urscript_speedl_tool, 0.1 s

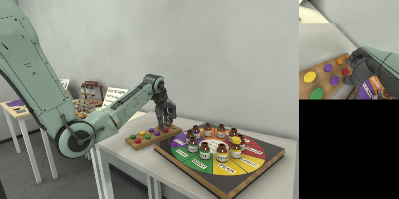R 49 328 763, 0 100 0, 47 0 88, 46, tips 19 24 149, 31 89 150, 8 89 150, -14 49 80. Base. Camera 384, -2 24 97, 100 8 0

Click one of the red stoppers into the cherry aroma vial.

speedl(in_tool([-0.001, 0.002, 0.062, 0.00, 0.00, 0.00]), a=5)
rq_move(176)
set_thumb([0.000, 0.000, 0.000])
set_index([0.000, 0.000, 0.000])
set_middle([0.000, 0.000, 0.000])
set_ring([0.000, 0.000, 0.000])
set_base([0.000, 0.000, 0.00])
